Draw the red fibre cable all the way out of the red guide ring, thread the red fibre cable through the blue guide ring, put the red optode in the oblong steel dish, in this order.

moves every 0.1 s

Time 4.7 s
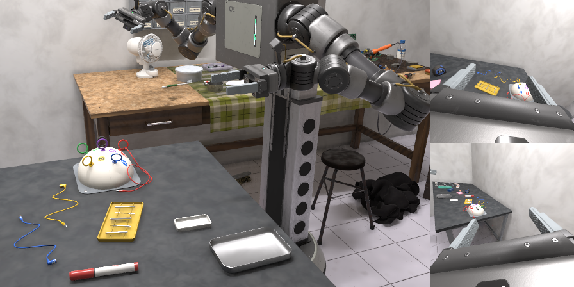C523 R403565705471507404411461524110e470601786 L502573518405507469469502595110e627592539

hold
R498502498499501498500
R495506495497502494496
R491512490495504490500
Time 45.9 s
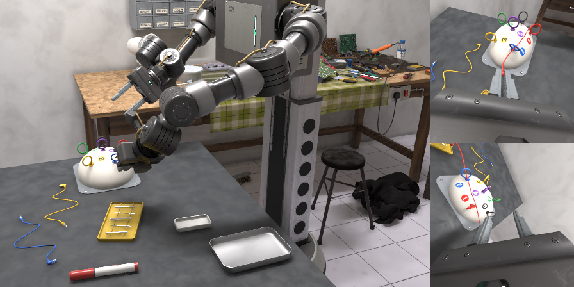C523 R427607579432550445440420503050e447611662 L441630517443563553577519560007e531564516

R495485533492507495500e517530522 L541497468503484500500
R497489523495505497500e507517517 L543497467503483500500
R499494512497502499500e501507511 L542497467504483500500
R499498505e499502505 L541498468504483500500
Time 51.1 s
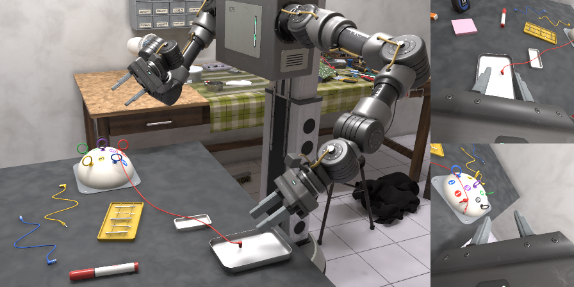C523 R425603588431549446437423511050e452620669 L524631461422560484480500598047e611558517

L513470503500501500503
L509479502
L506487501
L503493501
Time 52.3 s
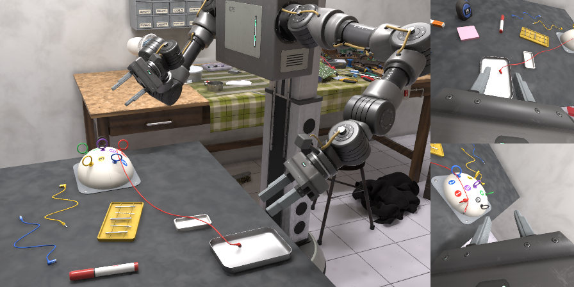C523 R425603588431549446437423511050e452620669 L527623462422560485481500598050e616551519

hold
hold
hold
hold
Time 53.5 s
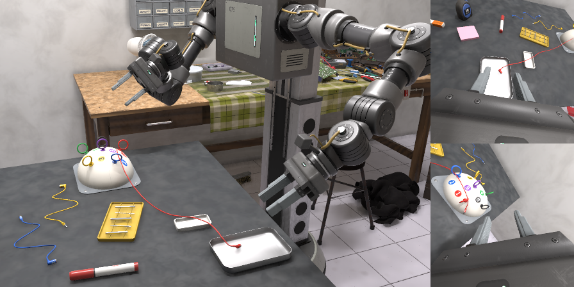C523 R425603588431549446437423511050e452620669 L527623462422560485481500598050e616551519

hold
hold
hold
hold
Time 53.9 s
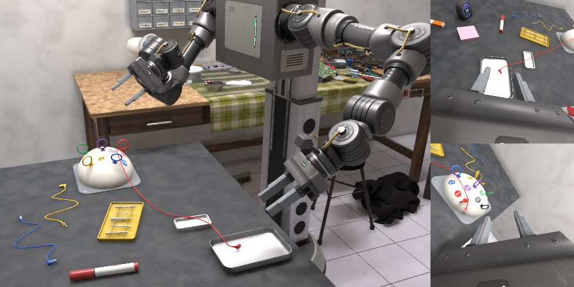C523 R425603588431549446437423511050e452620669 L527623462422560485481500598050e616551519

hold
hold
hold
hold
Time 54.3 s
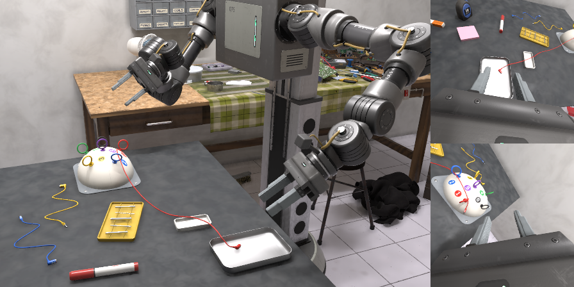C523 R425603588431549446437423511050e452620669 L527623462422560485481500598050e616551519

hold
hold
hold
hold
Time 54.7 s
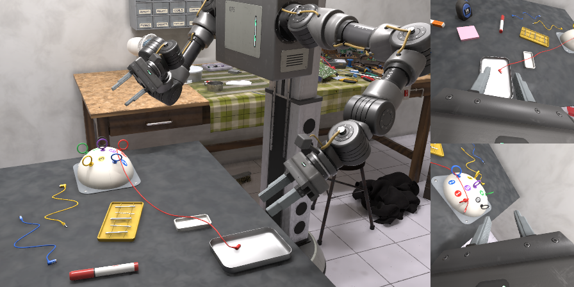C523 R425603588431549446437423511050e452620669 L527623462422560485481500598050e616551519

hold
hold
hold
hold
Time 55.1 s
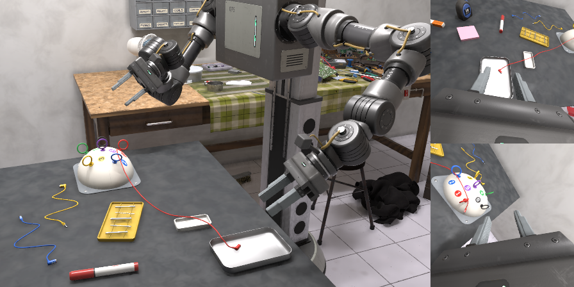C523 R425603588431549446437423511050e452620669 L527623462422560485481500598050e616551519

hold
hold
hold
hold
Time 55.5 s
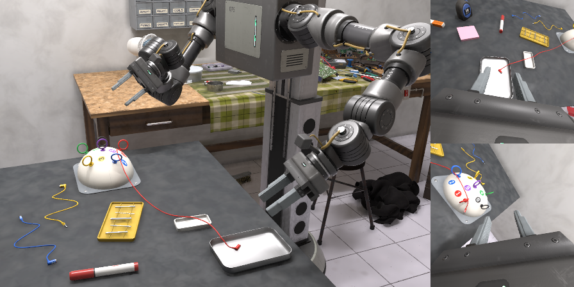C523 R425603588431549446437423511050e452620669 L527623462422560485481500598050e616551519

hold
hold
hold
hold
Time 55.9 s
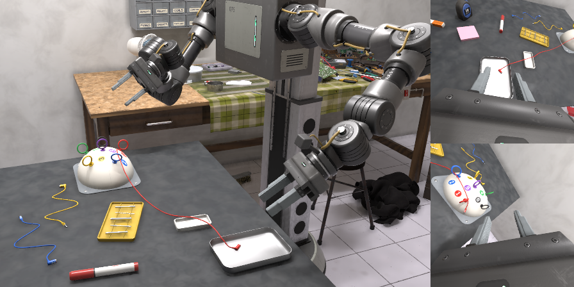C523 R425603588431549446437423511050e452620669 L527623462422560485481500598050e616551519

hold
hold
hold
hold
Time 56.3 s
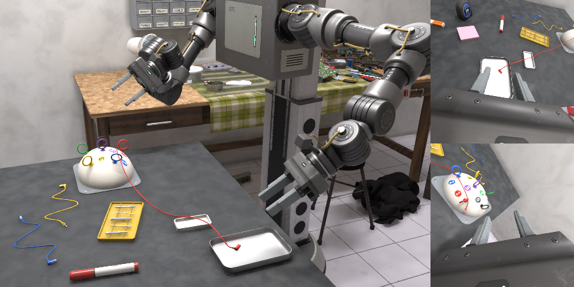C523 R425603588431549446437423511050e452620669 L527623462422560485481500598050e616551519

done
